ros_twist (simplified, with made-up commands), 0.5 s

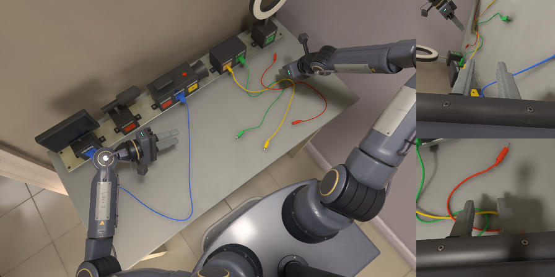R 501 -444 75, 54 -3 -84, -13 -99 -5, 31. L 495 52 132, -12 -94 -32, -25 34 -91, 29. Base. Camera 155 119 954, 31 -17 -94, -57 -82 -4

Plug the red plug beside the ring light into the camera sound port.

right_twist: {linear: {x: 0.079, y: -0.039, z: 0.011}, angular: {x: -0.02, y: 0.06, z: -0.70}}
right_gripper: {position: 0.031}
left_twist: {linear: {x: 0.000, y: 0.001, z: 0.000}, angular: {x: 0.00, y: 0.00, z: 0.00}}
left_gripper: {position: 0.029}
cmd_vel: {linear: {x: 0.000, y: 0.000}, angular: {z: 0.000}}
